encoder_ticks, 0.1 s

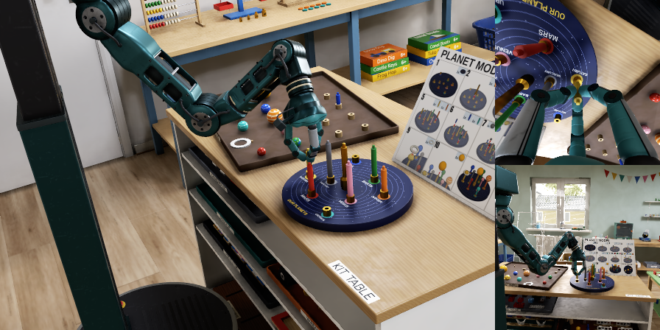R joints 31 32 98 -34 -105 -137, 455 -288 81, 1 1 -100, -1 100 1, 6, tips 0 -11 151, 10 6 152, -11 6 151. Torso joints 602. Base. Camera -9 -1519 755, 22 86 -46, 94 -31 -12
2396,2417,3168,1662,855,484,6,0,-11,151,10,6,152,-11,6,151,602,0,0,2048

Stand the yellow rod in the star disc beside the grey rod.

2396,2410,3163,1663,865,491,4,0,5,142,-11,-6,137,10,-6,136,602,0,0,2048
